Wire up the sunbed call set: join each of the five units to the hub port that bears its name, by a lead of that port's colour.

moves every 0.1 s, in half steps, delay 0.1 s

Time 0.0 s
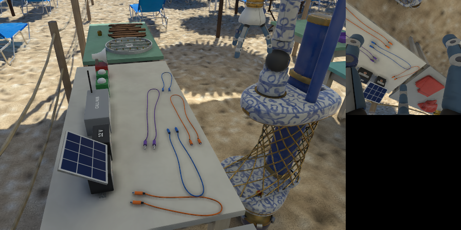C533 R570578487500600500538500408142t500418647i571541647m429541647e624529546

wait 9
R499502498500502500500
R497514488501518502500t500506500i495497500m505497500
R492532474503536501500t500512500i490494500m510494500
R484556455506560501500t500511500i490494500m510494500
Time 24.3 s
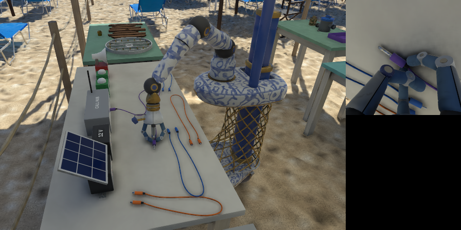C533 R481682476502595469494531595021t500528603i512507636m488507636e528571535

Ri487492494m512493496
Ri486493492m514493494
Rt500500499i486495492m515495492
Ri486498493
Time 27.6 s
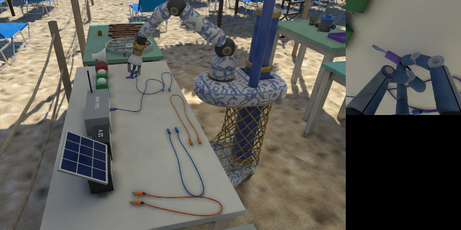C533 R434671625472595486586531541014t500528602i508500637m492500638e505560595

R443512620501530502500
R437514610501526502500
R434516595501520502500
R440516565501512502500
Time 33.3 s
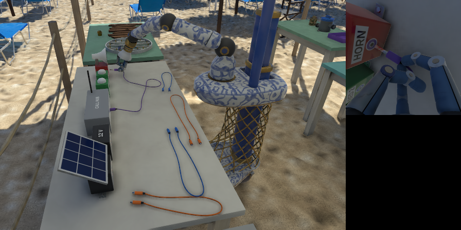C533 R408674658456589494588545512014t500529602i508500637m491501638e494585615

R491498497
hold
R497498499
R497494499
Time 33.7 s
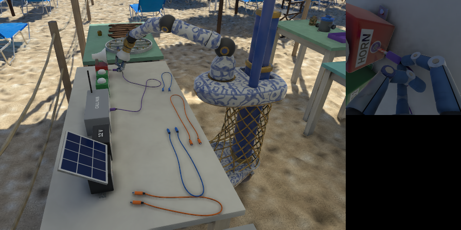C533 R406674657455589494588545512014t500528602i508500637m491501638e493587615

R498492501
R500490500500498500500
R500490500
hold
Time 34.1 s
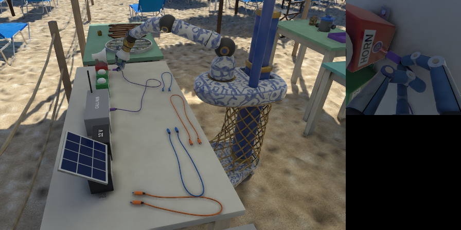C533 R406673657455589494588545512014t500529602i508500637m491501639e493586615

hold
R500498500
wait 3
R497500499
R493500497
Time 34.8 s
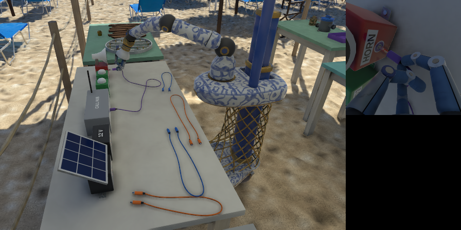C533 R406672657456589493588545513014t500528602i508500637m491501639e494586615

R491498497
R491498497
R489498498
R488500496
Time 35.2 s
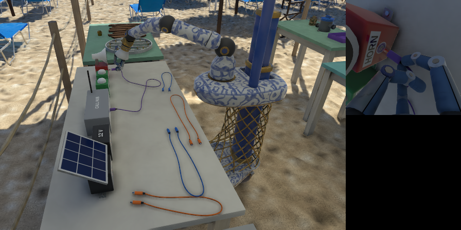C533 R405672657456589493589545513014t500529602i508500637m491502639e493588615

R486500497
R486498497
R488498496
R485498496
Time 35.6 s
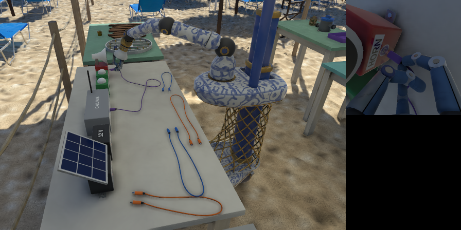C533 R402672657456589493589545513015t500528602i508502637m491503639e493590616

R485498496
R485496496
R482496495
R481496493
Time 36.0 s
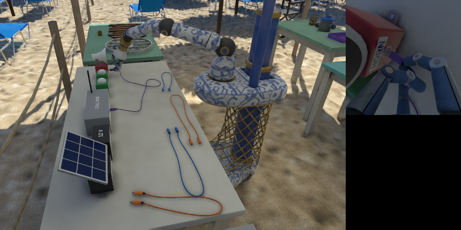C533 R401672656456590493589544513016t500529602i508505638m491506640e492592616

R481494493
R480494492
R480494492
R481494493
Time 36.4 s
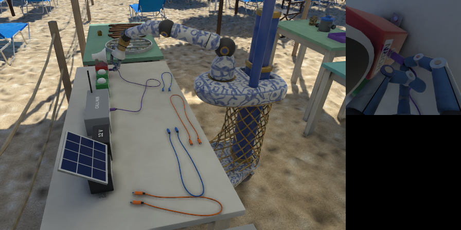C533 R399671656456590494589544513018t500529602i508506638m491508640e492594617

R481494493
R478496493
R478498493
hold
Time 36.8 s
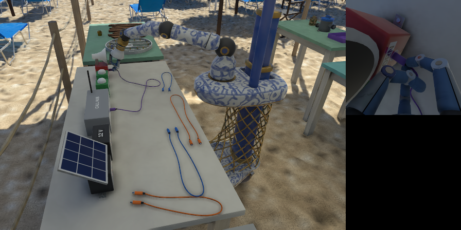C533 R397671656456590494589544512021t500528602i508510639m490512641e491596617

R483500492
hold
hold
R492500496t500475526i495493492m506491490
R501500497t500464530i500495491m502493488
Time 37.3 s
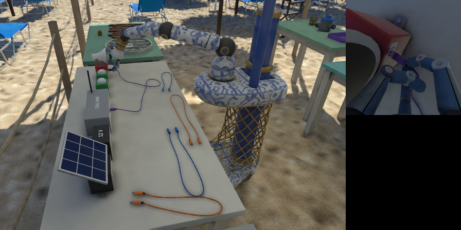C533 R397671655457590494589544512022t500528603i508511639m490513641e491597618

R507498500t500458525i506498490m496495487
R509488499499500503500t500465514i511501492m492498489
R517480500500500507500t500464512i507504498m492502496
R527472501499498510500t500469507i504503503m495503503
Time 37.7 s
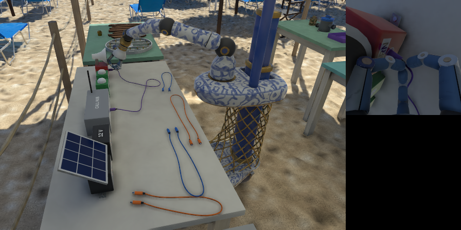C533 R401671656453588493587547512013t500490631i516507629m485507627e492591616

R542472498499494506500t500478502m498503505
R553474493500486500500t500499498i500501502m500502504
R574474474503472493500t500511498
R595476458503456491500t500513498
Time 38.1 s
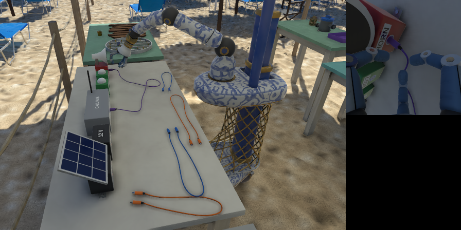C533 R410665655450586490584551519033t500468634i518510632m482510632e497577615

R607482447503448491500
R606490443503444491500t500504499
R603496438505440489500
R601500435505440489500
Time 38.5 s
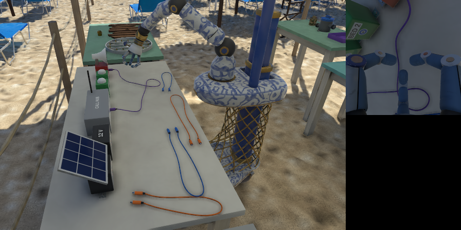C533 R432661643461589476573546551026t500479633i518510632m482510632e506562614

R600504433506440491500
R600508430506440491500
R597514430507440493500
R595518429507440493500
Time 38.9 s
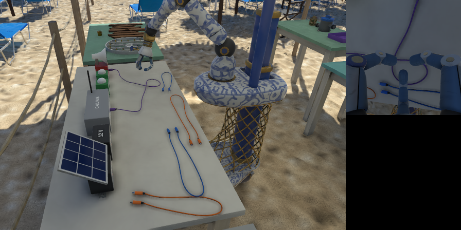C533 R453663629477592468547539579025t500479633i518510632m482510632e514553610

R593526428507440493500
R592534429508442494500
R581544431508448497500
R570554439506456498500
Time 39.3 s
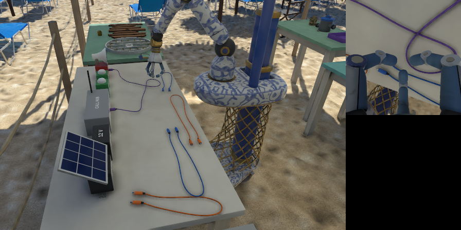C533 R473669614494594468510533594025t500479633i518510632m482510632e519547605

R545552455503470498500
R521542474501486497500
R508524490501496497500
hold
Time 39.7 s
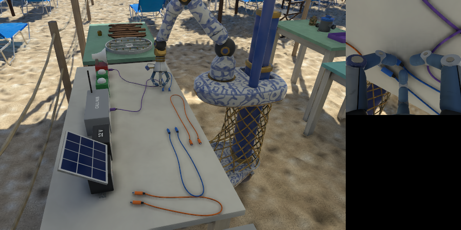C533 R482679606501595469493531595025t500479633i518510632m482510632e517549604

hold
R500500500500500500500
Rt500506503
Rt500515504
Rt500521496
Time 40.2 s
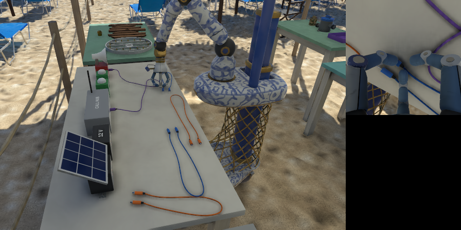C533 R482679606501595469493531595023t500482634i518510632m482510632e516549604

Rt500526483
Rt500525481
Rt500522478
Rt500518480
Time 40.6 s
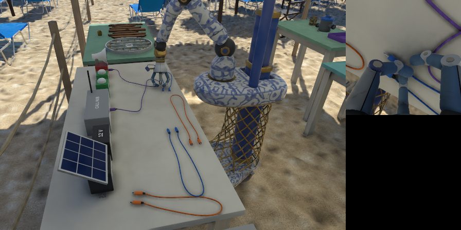C533 R482679606501595469493531595020t500513619i518510632m482510632e516549604

hold
Rt500506493
hold
Rt500501500
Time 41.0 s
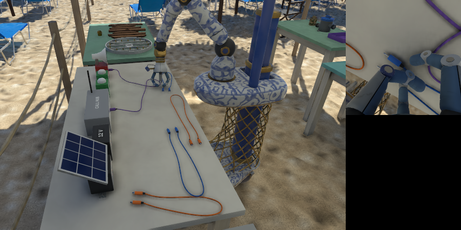C533 R482679606501595469493531595030t500528602i518510632m482510632e516549604

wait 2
R507500500
R515502497
R516506499499500498500
R512508499
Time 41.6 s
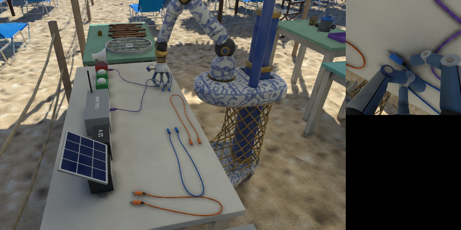C533 R484680605501595469493531595031t500529602i518510632m482510632e517549604

R507512496
R503512493
R501508497
hold
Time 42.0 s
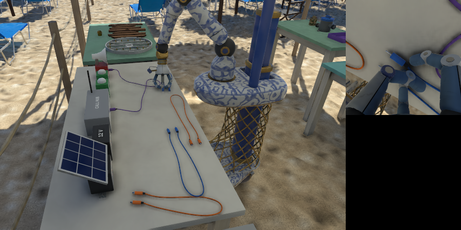C533 R485682605502595469494531595031t500529602i518510632m482510632e516550605

R500500500
hold
Ri490495502m510495502
hold
Ri490494501m510494501
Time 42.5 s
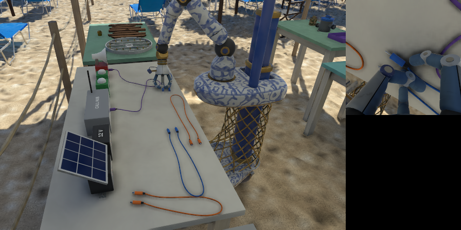C533 R485682605502595469493531595028t500529602i516509633m484509633e516550605

Ri488493497m512493497
Ri488493496m512493495
Ri487494495m513494494
Ri484496492m515495492
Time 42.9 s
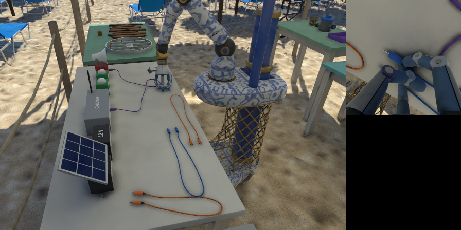C533 R485682605502595469493531595014t500529602i508502636m492502636e516550605

Ri485498492m515497492
hold
Rm516498491
hold
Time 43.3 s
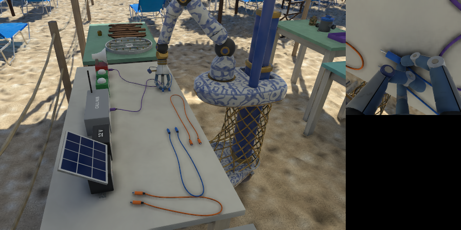C533 R485682605502595469493531595013t500529602i507500637m492500637e516550605

hold
R496476498
R488450496500506500500
R459436489500530500500
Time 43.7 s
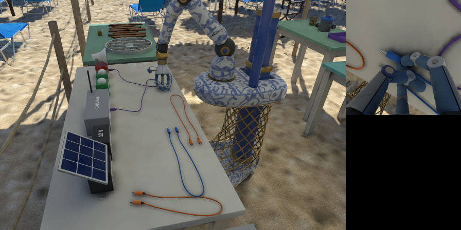C533 R485680605502595469493531595013t500529602i507500637m492500637e517549604

R431436484500556500500
R413454479500576500500
R408476478500588500500
R404496475500594500500
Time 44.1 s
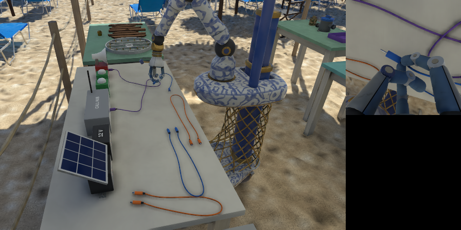C533 R472668601491595471528531591013t500529602i507500637m493500637e522544597

R400506473500594500500
R396514474501590502500
R393520473501582502500
R390526473501568502500
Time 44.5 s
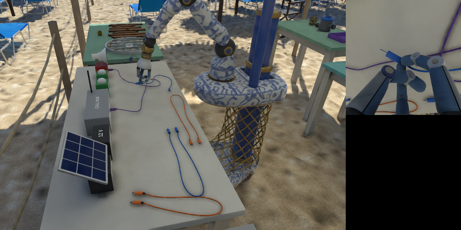C533 R450669597476596483579530554013t500529602i507500637m493500637e516549586

R393526473501552502500
R416522479501530502500
R443516487
R472510495
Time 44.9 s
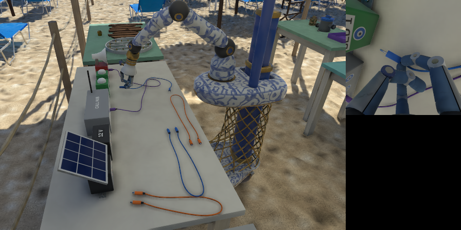C533 R429674591472596494594529520013t500529602i507500637m493500637e506563572

hold
R500500500
hold
R498500501501500502500
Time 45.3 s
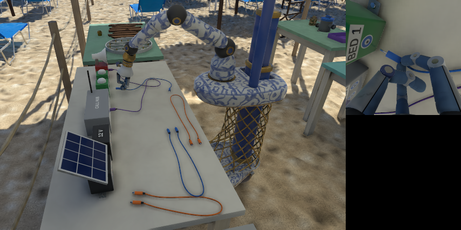C533 R425675591471596494594530519013t500529602i507500637m493500637e504566572

R493500497
R487498494
R481498496
R481498496498500501500
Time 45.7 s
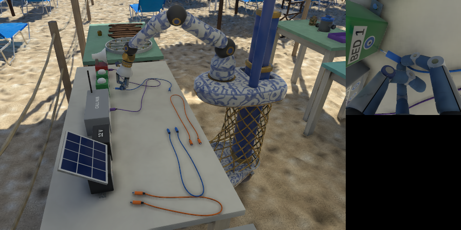C533 R424675590470595494593530520013t500529602i507500637m493500637e504567571

R481498496
R483498497
R488500496
R491500497
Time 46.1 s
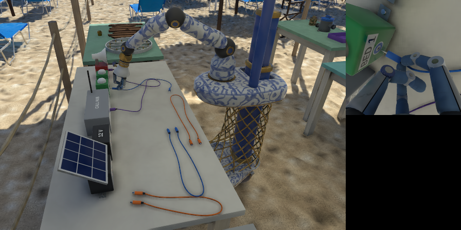C533 R419674589470595494593530520013t500529602i507500637m493500637e502569571

R494498499499500503500
R497498499499500506500
R499494498498500511500
R500492500497500517500
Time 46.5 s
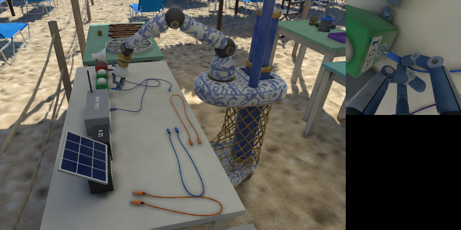C533 R418674589469595494593532519013t500529602i507500637m493500638e502570572

R500492500496500519500e513472523
R500492500496500519500e511472527
R500494500497500514500
hold
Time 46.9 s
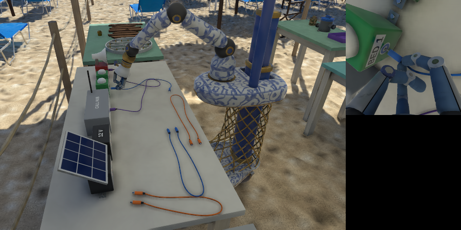C533 R418673589457590491588544518013t500529602i508501638m493501638e505564576

hold
hold
R497498499
R492498498
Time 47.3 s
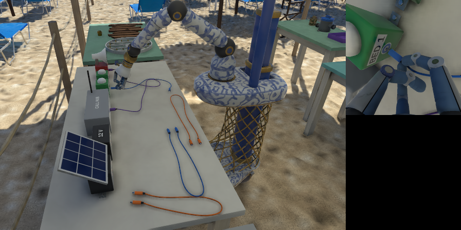C533 R418672589454589491587547518013t500529602i508501638m493501638e505563578

R489498498
R488498496t500500499
R486496497500500500500
R485496496
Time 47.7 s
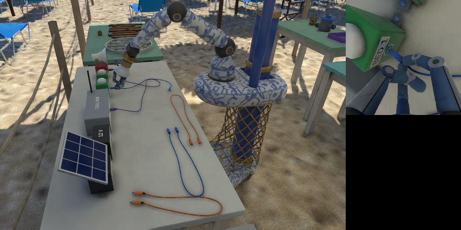C533 R417672588455589491587546518014t500529602i508502638m493502638e504564577

R484496494
R484498494
R483498497
R479498495
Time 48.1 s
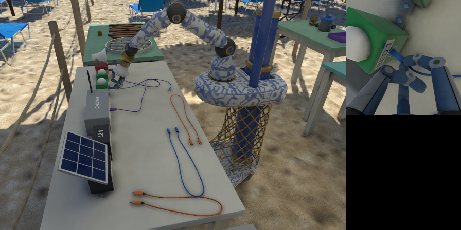C533 R415671588455589491587546518015t500529601i508505639m493505639e504565576

R478500493
R477502494
R477504494
hold
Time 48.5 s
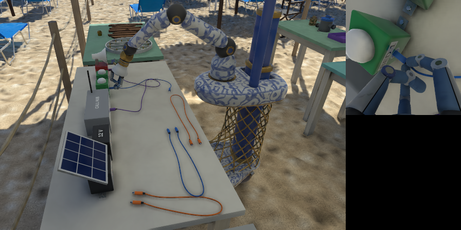C533 R414671588455589491587546518020t500528601i509510640m493510639e503566575

hold
hold
R491506497t500475527i495493492m504493492
R499506498t500464530i499495490m499495490
R506502501t500459525i505497489m493498489
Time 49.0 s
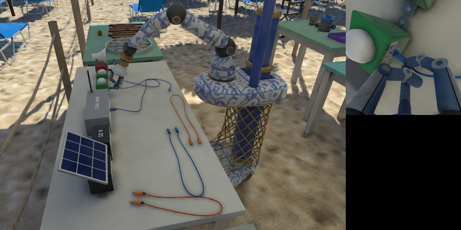C533 R413671588455589491587546518012t500517617i509510638m492509638e503566575

R514494503t500473510i509499491m489501491
R528484505498500508500t500476508i508502496m493504498
R537480509496498512500t500483505i505503503m495503504
R548474514498494508500t500493500i502503504
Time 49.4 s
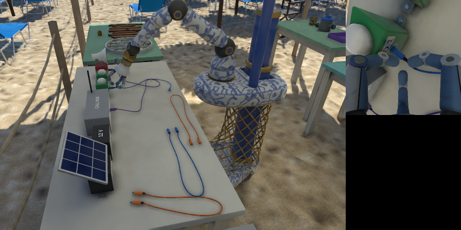C533 R417669588451587490585550518023t500480633i517508628m483509629e506562578

R557470517500484500500t500500499i500502503
R584474525503464493500t500503498
R613476535505444489500
R626482541505432489500t500502500
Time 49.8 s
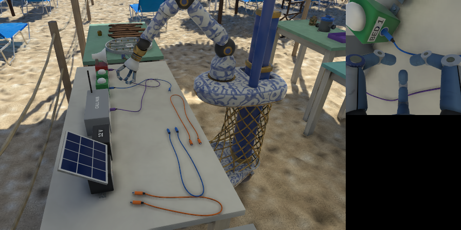C533 R433663593453587482580550534027t500478633i518511632m481510633e514551588

R628494540507426488500
R627504538508422487500
R625512536511420488500
R624520535512420489500
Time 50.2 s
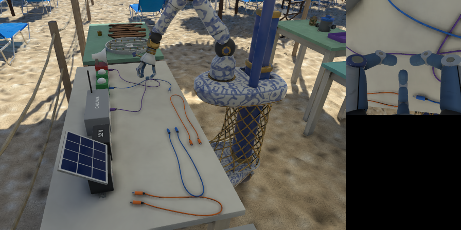C533 R460662600473591467553542574026t500479633i518511632m481510633e523543598

R622532531512422489500
R612548523512428492500
R595562516511436495500
R562562506507458496500
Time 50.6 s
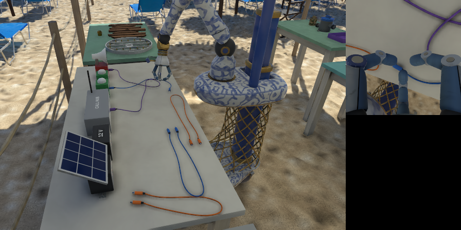C533 R485670606495594467507533594026t500479633i518511632m481510633e526542603

R532552498505480497500
R512530497503492498500
hold
hold
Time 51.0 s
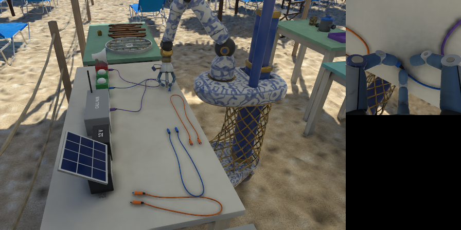C533 R491679606501595470494530595026t500479633i518511632m481510633e520546605

hold
Rt500514505
Rt500518501
Rt500524490
Rt500526482
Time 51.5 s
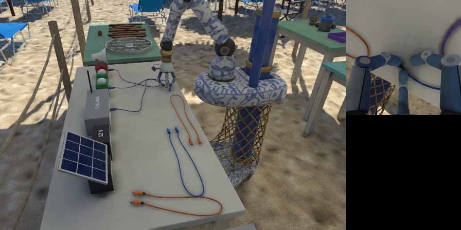C533 R491679606501595470494530595019t500490636i518511632m481510633e520546605

Rt500524480
Rt500521478
Rt500514483
hold
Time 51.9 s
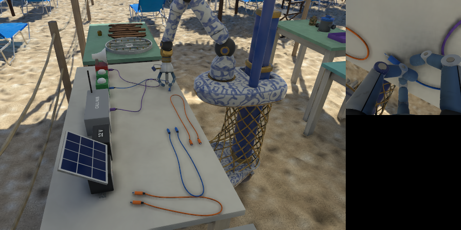C533 R491679606501595470494530595026t500521613i518511632m481510633e520546605

hold
R509502499499504498500
R518504498497508499500
R519506499497508499500
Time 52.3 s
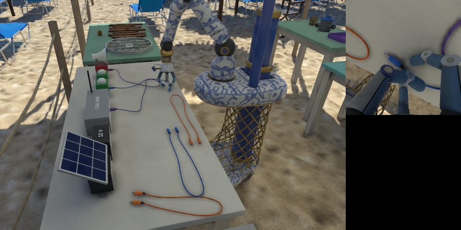C533 R492679606501595469495531595031t500528603i518511632m481510633e520546605

R516510499
R511514498500502500500
R502512496
R501508497
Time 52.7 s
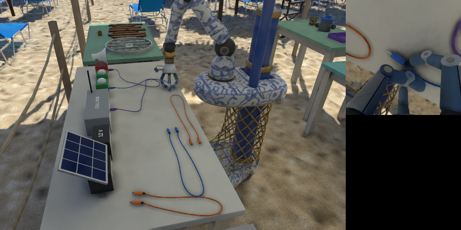C533 R495681605500595468499532595031t500528603i518511632m481510633e520546608

hold
R500500500
hold
Ri491494503m510495503
hold
